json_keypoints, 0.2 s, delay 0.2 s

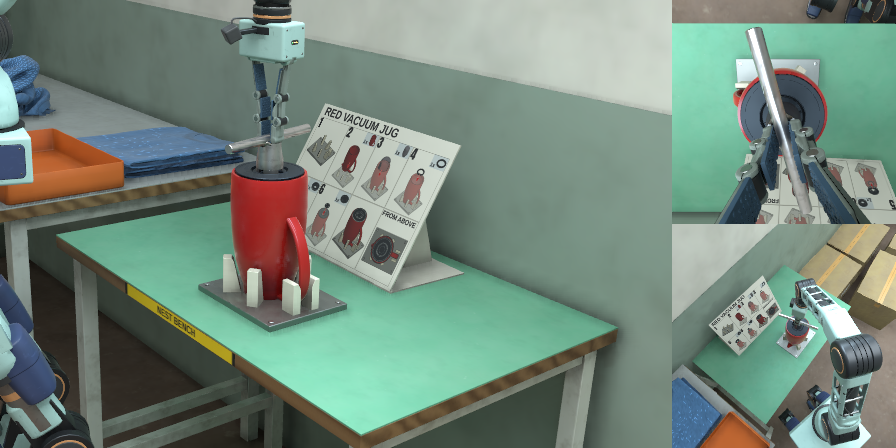R 478 -202 1028, 1 0 -100, -49 87 -1, 15. Base. Camera -119 -1653 1391, 43 85 -32, 90 -44 5
{"arm": {"points": [477.2, -201.8, 1148.2, 487.1, -217.6, 1028.3, 469.6, -186.6, 1028.1]}, "base": [0.0, 0.0, 0.000]}

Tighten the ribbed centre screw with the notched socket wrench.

{"arm": {"points": [477.4, -201.2, 1148.1, 474.0, -211.1, 1028.2, 481.4, -192.5, 1028.1]}, "base": [0.0, -0.2, 0.000]}
